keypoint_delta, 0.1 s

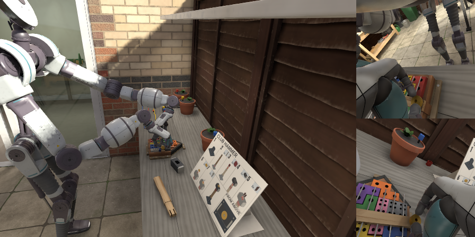R -85 742 1140, 0 100 1, 98 0 -19, 8, tips 24 38 133, 27 77 135, 9 56 79. L -112 741 1312, 1 100 1, 64 -1 77, 8, tips 24 -38 133, 27 -77 136, 9 -56 79. Base. Camera 1571, 1 42 91, 100 -2 0

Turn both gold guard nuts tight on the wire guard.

R502502501495500486503500514t500498500i500500500m500500500 L501503502489499510509499490t500501500i500499500m500500500 B500500500
